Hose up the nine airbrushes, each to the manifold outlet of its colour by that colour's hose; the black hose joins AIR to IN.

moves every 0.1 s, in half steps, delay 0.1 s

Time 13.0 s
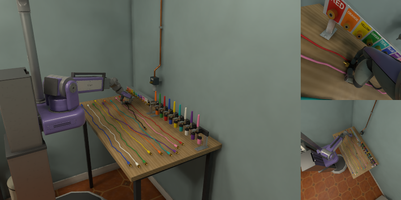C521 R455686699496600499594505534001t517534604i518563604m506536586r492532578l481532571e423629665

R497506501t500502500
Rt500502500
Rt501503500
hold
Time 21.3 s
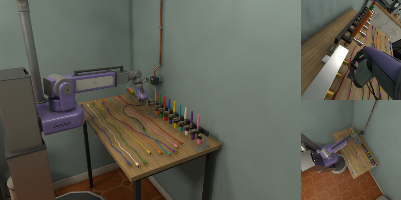C521 R492667652498597523545521413000t514541604i519560603m507533570r492529564l483531557e461611646

hold
hold
R516506515503498497500
R516508515504498495500
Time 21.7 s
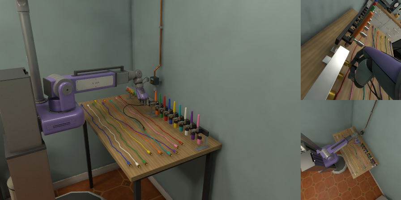C521 R493667653498597523544521413000t513541604i519560603m507533570r492529564l483531557e461612647

hold
hold
R506504511500496500500
hold
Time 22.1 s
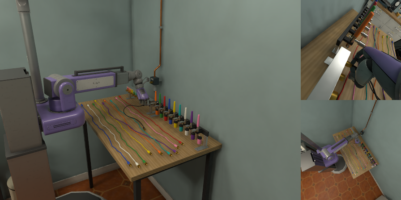C521 R494668653501597525545522413000t511541604i519560603m507533570r492529564l483531557e461612646

hold
R503502508
R499502504
R496500500
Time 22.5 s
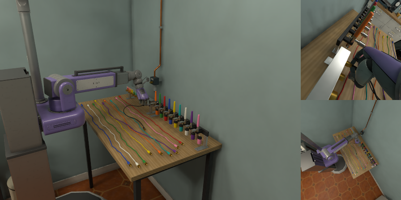C521 R494668653501597525545522413000t512541604i519560603m507533570r492529564l483531557e460612646

R494498498
R494498498
hold
R496498499500500500500
